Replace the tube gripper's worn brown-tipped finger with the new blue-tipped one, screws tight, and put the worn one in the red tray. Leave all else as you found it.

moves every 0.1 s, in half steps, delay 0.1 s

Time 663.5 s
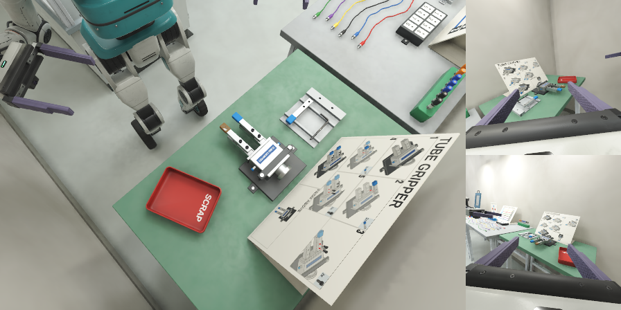C570 R414626337598507483483503402128e340660413 L534628408492507401400499508128e480660500

hold
B504500499
B514500496
B528500491
B541500487
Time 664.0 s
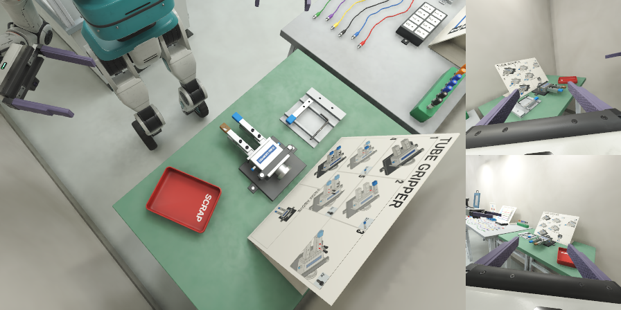C570 R415626334598507482482503402128e342660411 L536627405491507401400500509128e481660497

B550499485
B557499483
B560499482
B560499482
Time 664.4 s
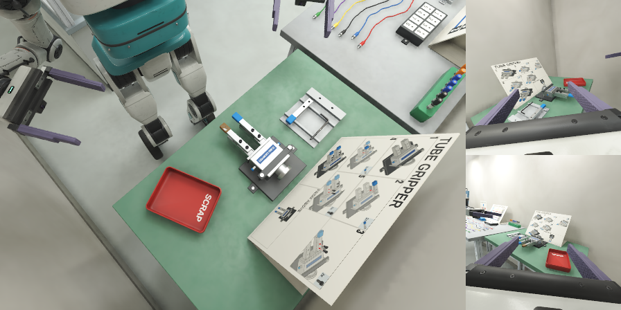C570 R424626316597507477477503403128e353660398 L548627380486507401401499514128e496660477

B557499483
B550499484
B540499487
B528500491
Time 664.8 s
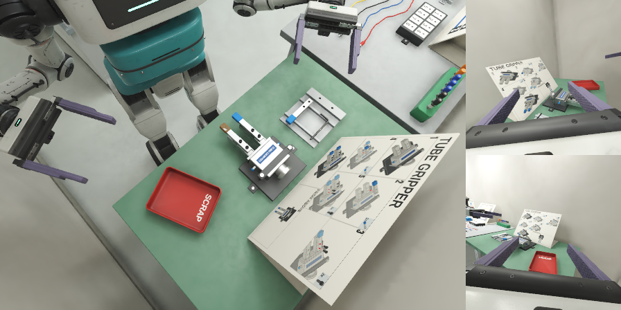C570 R432627295596507473472503404128e366660380 L559628353481507402402499519128e513660453

B515500496
hold
hold
hold
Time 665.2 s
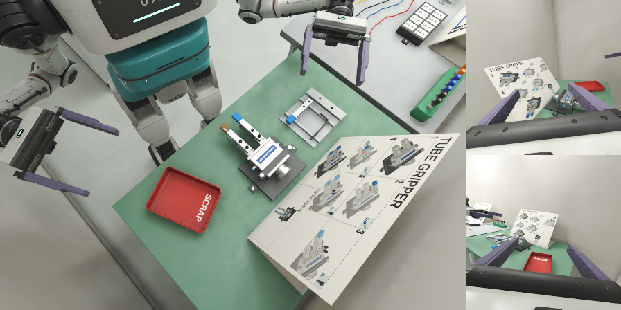C570 R434626291596507472471503404128e370660374 L562628347480507402402499520128e518660444

hold
hold
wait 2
L499500498
L496498493501502502500
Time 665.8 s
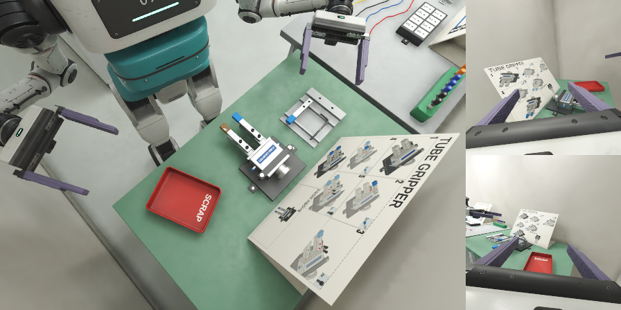C570 R434626291596507471471503404128e370660375 L562628347480507402402499520128e518660445

L490496488499506504500
L484494482500510508500
L478492477501512510500
L473488473502514512500e521502481
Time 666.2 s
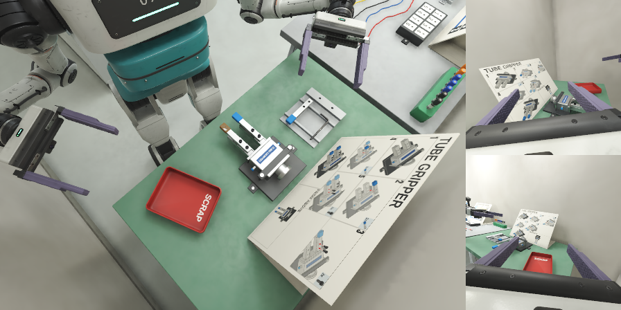C570 R434626291596507471471503404128e370660375 L560627345475506403403496524128e520660444

L467488468502516514500e526502475
L462488464505520515500e532500474
L455486463507522517500e538496474
L449486463510524518500e540492473
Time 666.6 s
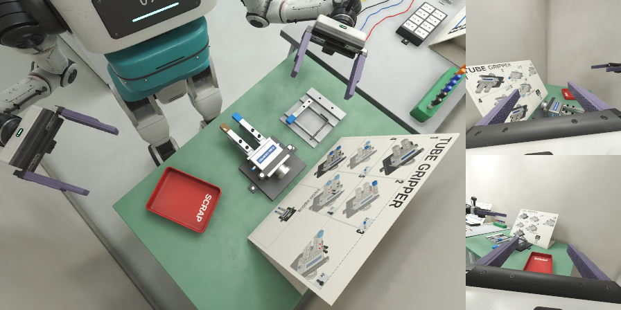C570 R434626291596507471471503404128e370660375 L552624338463505407408485536128e526660439

L445488463512526519500e543490470
L441488464516528518500e546488467
L438492469520530519500
L437496473524530518500
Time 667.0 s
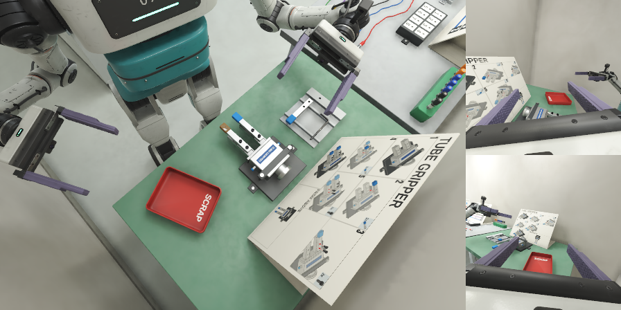C570 R434626291596507471471503404128e370660375 L540621329444507417420469551128e536658432

L437500478530528516500
L438506481536526514500
L441514487541526512500
L446518494545524509500e555458468
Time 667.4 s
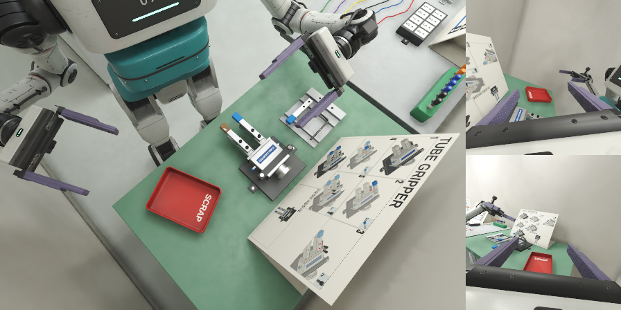C570 R434626291596507471471503404128e370660375 L525622324424517437440443557128e551651422

L454524499548520506500e555452475
L462528505551516503500e551448476
L469530509554510500500e547446477
L477532513553506496500e545442482
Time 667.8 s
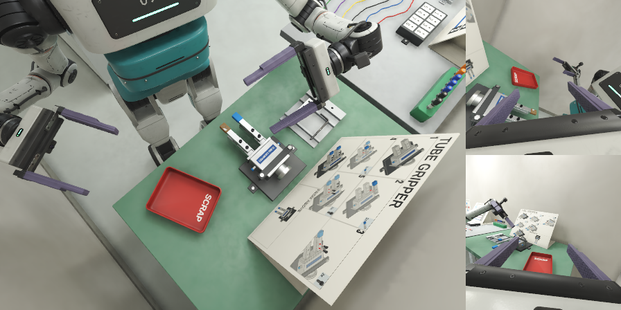C570 R434626291596507471471503404128e370660375 L516627324416531456450424542128e559642417

L487532519553504494500e543438485
L496532520552498492500e540436488
L503532518552494492500e534436489
L508530519553488490500e529438487
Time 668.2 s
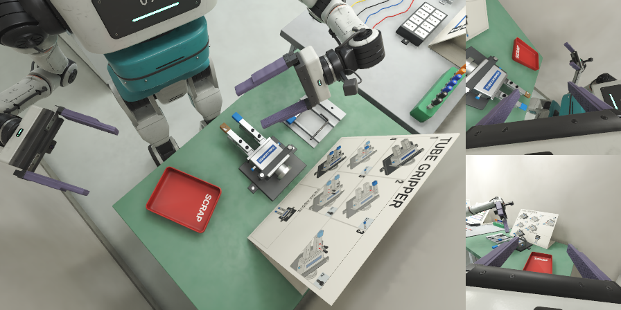C570 R434626291596507471471503404128e370660375 L512634327416549475448415509128e569629414

L511528515555484487500e524440484
L512528511558478484500e520444477
L515528508559474480500e516446470
L518526503557470474500e512450465
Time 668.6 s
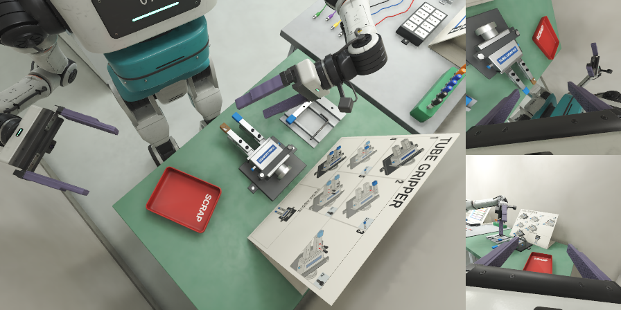C570 R434626291596507471471503404128e370660375 L515641331425566492442428462128e575613408

L520522498554466471500e509450460
L526520496550462466500e506446456
L532516494547458463500e504442457
Re499500498 L539512497542456460500e500442460
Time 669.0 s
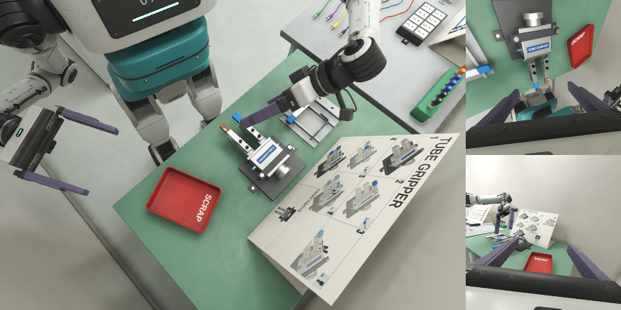C570 R434626291596507471471503404128e370660375 L519646331440580503444460428128e576604401

L546508499537454457500e498440465
Re501496502 L552504499532452455500e495440470
L557502501528452454500e491440471
L561498507524452455500e492442480
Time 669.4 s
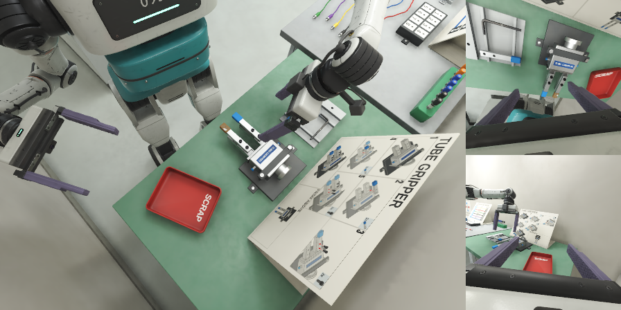C570 R434626291596507471471503404128e369661374 L529648330466593512468500405128e576592393

L564496512521452454500e491448484
L565490516519454452500e486444481
L564488518515456454500e485446484
L565484520511458455500e486452490
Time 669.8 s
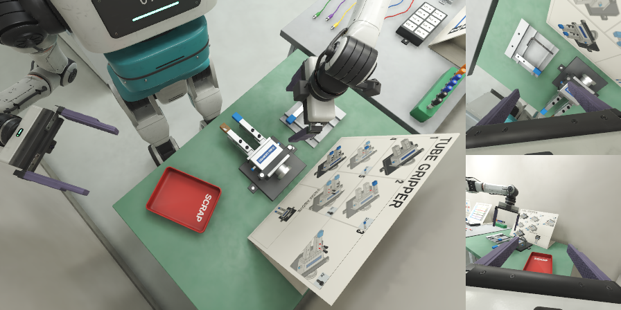C570 R434626291596507471471503404128e370660375 L543647332494598521508521403128e573579389

L561482523510460457500e487458491
L560480524509464460500e485460492
L555478523507468462500e485462492
L549476523503470463500e486466494
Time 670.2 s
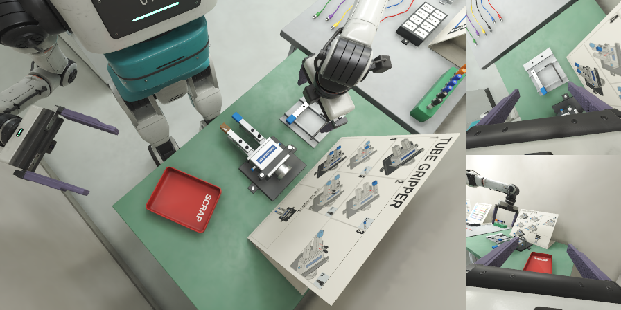C570 R434626291596507471471503404128e369660375 L556643337518594530544520412128e570569387

L544478522503474468500e488474495
L537480520502478472500e489476497
L532480515501482477500e489478497
L525482513500486481500e491484497
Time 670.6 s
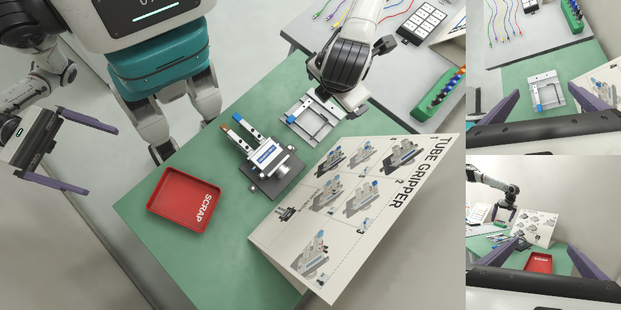C570 R434626291596507471471503404128e369660375 L566638342533587537565508424128e568563386

L518486511502488485500e496490499
L512492507501492489500e495490497
Le498494499
L500498500
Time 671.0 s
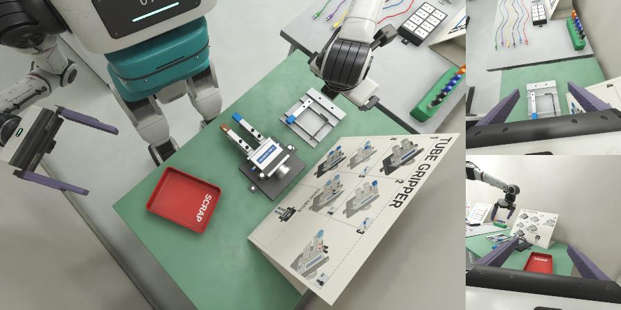C570 R434626291596507471471503404128e369660375 L571635344540582541572500430128e566560386

hold
L500500500
hold
L504510493500500500460
L510528478500500500460
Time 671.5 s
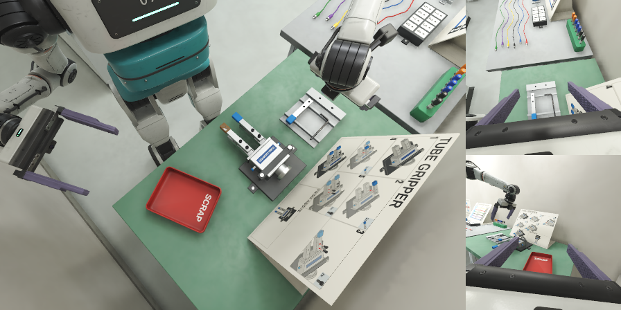C570 R434626291596507471471503404128e370660375 L571635344540582541572500430128e566560386

L512548471500500500460
L510562478
L508570485498500499460
L505572488498500499460
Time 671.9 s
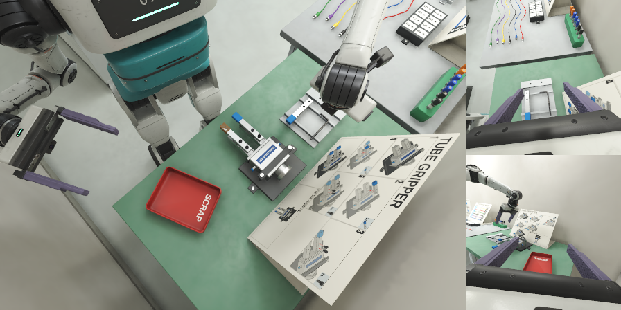C570 R434626291596507471471503404128e370660375 L573644340540582542572501431096e566565380

L503568489500502500460
L503556495500502500460
L500538500498500501460
L500518500498500501460
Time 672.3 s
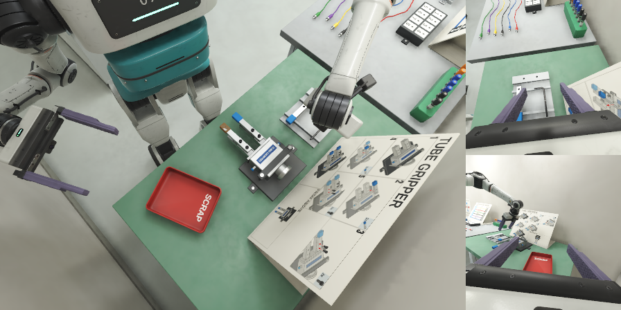C570 R434626291596507471471503404128e369660375 L574659338540581542572500430085e566572375

L500504500498500501477
hold
hold
hold
